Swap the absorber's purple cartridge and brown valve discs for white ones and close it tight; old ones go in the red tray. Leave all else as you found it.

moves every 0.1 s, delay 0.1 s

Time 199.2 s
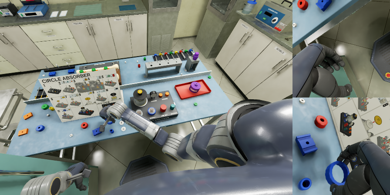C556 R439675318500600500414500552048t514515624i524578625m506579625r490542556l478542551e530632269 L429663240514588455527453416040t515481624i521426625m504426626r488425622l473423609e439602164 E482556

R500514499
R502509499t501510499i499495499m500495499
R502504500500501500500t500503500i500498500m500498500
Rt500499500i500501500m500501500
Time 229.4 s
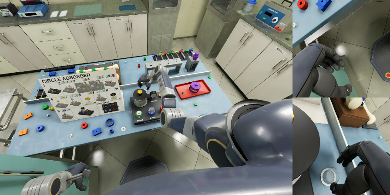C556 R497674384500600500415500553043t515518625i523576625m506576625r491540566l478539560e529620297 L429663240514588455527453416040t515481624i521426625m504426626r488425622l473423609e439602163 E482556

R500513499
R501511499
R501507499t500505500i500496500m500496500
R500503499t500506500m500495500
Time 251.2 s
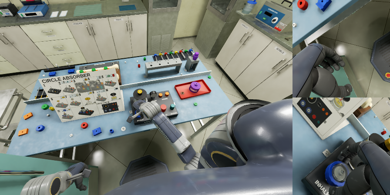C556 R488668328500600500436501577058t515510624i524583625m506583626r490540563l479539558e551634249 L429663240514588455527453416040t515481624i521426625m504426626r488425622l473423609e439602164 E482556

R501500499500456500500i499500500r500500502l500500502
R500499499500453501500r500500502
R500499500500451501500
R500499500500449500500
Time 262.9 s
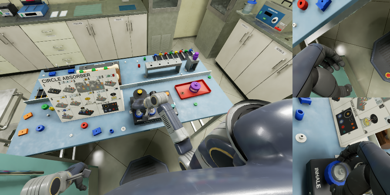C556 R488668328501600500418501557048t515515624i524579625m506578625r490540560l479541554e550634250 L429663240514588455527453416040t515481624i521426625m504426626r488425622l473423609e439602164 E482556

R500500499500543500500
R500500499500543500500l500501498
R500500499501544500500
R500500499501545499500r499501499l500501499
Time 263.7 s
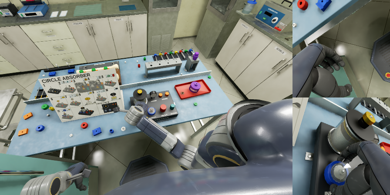C556 R488669328499600500540500592048t515515624i524578625m506578625r490542556l478542551e540634262 L429663240514588455527453416040t515481624i521426625m504426626r488425622l473423609e439602164 E482556

R500499500499551499500
R500499499499544499500t501509499i499496500m500496499
R500499499500525499500t500502500i500499500m500499500r500499500
R500499500500509500500t500499500i500501500m500501500
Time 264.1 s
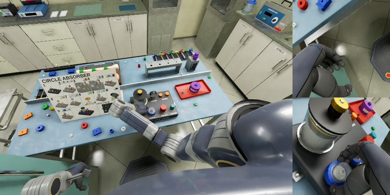C556 R488669328500600500589500547049t514515624i524579625m506578625r490543556l478542551e526631270 L429663240514588455527453416040t515481624i521426625m504426626r488425622l473423609e439602164 E482556

R501499499499503500500t501498500i500503500m500502500
R501499499499494500500t501497500i500504500m500503500
R500500500500473500500t501497500m500503500
R501500500500455500500m500503500r500500502l500499501
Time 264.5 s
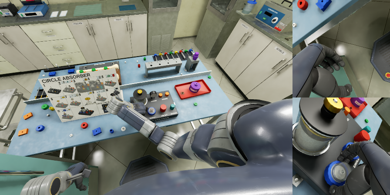C556 R488668328500600500586500551055t515512624i524582625m506581626r490542556l478542551e529632268 L429663240514588455527453416040t515481624i521426625m504426626r488425622l473423609e439602164 E482556

R502500499500448500500r500499504
R502500498500447500500r500499503l501497503
R501500498500447501500r500499506l501498505
R501499499501449501500l500500504
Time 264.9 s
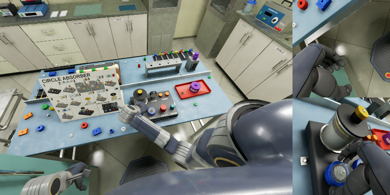C556 R488669328500600499526501597058t515510624i524583625m506583626r490541559l478540554e546634257 L429663240514588455527453416040t515481624i521426625m504426626r488425622l473423609e439602164 E482556

R501499500501453501500r500499504l500500503
R500499501501455500500r500500502
R500500501500457500500r500500502l500500502
R501500501500458500500l501500502
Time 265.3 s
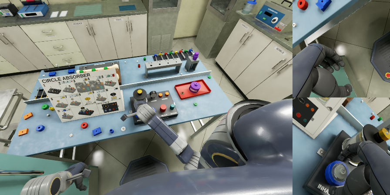C556 R488668328500600500457500590058t515510624i524583625m506583626r490540565l478539558e552634249 L429663240514588455527453416040t515481624i521426625m504426626r488425622l473423609e439602164 E482556

R501500500500457500500
R501500499500455500500
R500500500500453501500
R500499500500451501500
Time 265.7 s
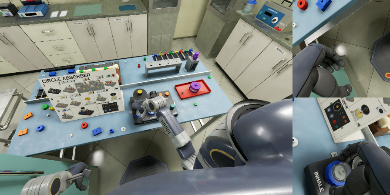C556 R488669328501600500411501546058t515510624i524583625m506583626r490540566l479539559e546634254 L429663240514588455527453416040t515481624i521426625m504426626r488425622l473423609e439602164 E482556

R500499500500448500500
R500500499500447500500
R500500499500447500500
R501499499500447500500
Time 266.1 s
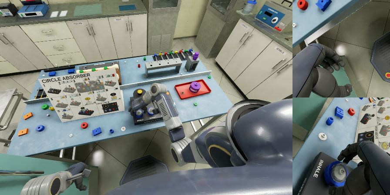C556 R488669328500600500404500470058t515510624i524583625m506583626r490540566l479539559e536632272 L429663240514588455527453416040t515481624i521426625m504426626r488425622l473423609e439602164 E482556

R501499499500453500500t500506500i500495500m500495500
R501499500500473500500
Ri500495500m500495500
Rt500499500i499500500m500495500
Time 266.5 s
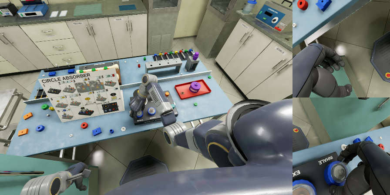C556 R488668328500600500433500425051t515513624i524580625m506579626r490540566l479539559e532628282 L429663240514588455527453416040t515481624i521426625m504426626r488425622l473423609e439602163 E482556

Rt500501500i500499500m500499499
Rt500507500i500497500m500498499r500500499l500500499
Rt501513499i500494500m500496499r500500497l500500497
R501500499500506500500t501513499m500494499
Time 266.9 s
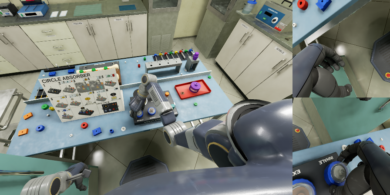C556 R488668328500600500433500426050t515514624i524579625m506578625r490540565l479539559e532628283 L429663240514588455527453416040t515481624i521426625m504426626r488425622l473423609e439602164 E482556

R501500499500526500500i499494499r500500497l501500497
R501500498500545500500t501511499r500500497
R501500498500553500500l501501498
R501500499500555500500t501510499r500500497l500500498
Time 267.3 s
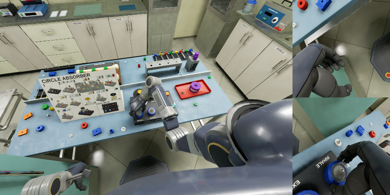C556 R488669328501600500407500463049t514514625i524578625m506578625r490540561l479539555e537633269 L429663240514588455527453416040t515481624i521426625m504426626r488425622l473423609e439602163 E482556

R501500499501555500500t502510499i500495500m500495499l500500498
R501500499501554500500r500501497l500500498
R501500499501550501500l500501498
R500500499501545501500
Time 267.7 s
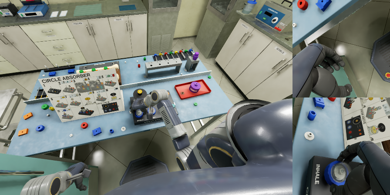C556 R488669328501600500409501542049t514515625i524578626m506578625r490541558l479540552e548634252 L429663240514588455527453416040t515481624i521426625m504426626r488425622l473423609e439602164 E482556

R500500499500543500500t503509499r499501499l500501499
R500500499500543500500i499495499r499501499l500501499
R500500499500543500500
R501500499500545500500
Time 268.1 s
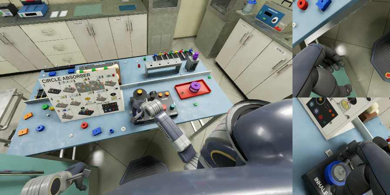C556 R488669328500600499452501588049t513515624i525578625m507579625r490542557l478541551e552634249 L429663240514588455527453416040t515481624i521426625m504426626r488425622l473423609e439602164 E482556

R502500500500547500500t505509499r500501499
R501499500501536500500
R501499500501518500500
hold
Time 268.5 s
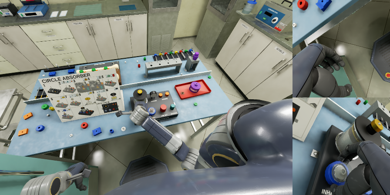C556 R488669328500600500506500600049t513515624i525578625m507579625r490542556l478541551e548634254 L429663240514588455527453416040t515481624i521426625m504426626r488425622l473423609e439602164 E482556

Rt507509499i498495500r500501500
hold
hold
hold
hold
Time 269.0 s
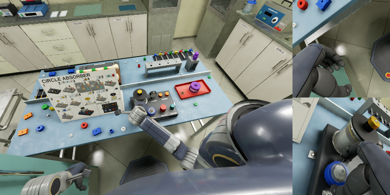C556 R488669328500600500508500600049t514514624i524578626m507578625r490543556l478541551e548634255 L429663240514588455527453416040t515481624i521426625m504426626r488425622l473423609e439602164 E482556

R499500499
hold
hold
R500499499500502500500
